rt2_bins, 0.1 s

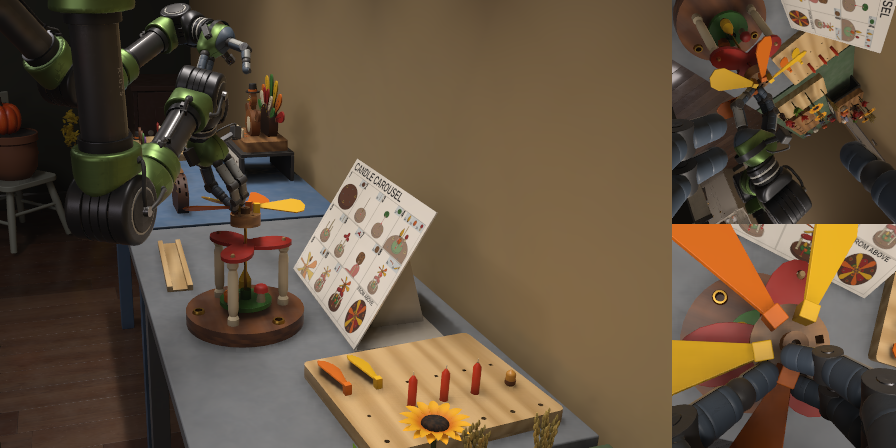R 454 -69 251, 30 -30 -90, -8 -95 29, 3, tips 0 -12 145, 12 7 145, -12 10 147. L 623 129 449, -31 -72 -62, 49 -68 55, 70, tips 0 44 145, 12 -43 146, -12 -43 146. Base. Camera -493 -1123 685, 73 61 -32, 65 -76 3

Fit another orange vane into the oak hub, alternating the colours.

0 129 129 128 128 128 116 255 128 128 128 128 128 128 128 128 128 128 128 128 128 128 128 113 128 128 128 128 128 128 128 128 128 128 128 128
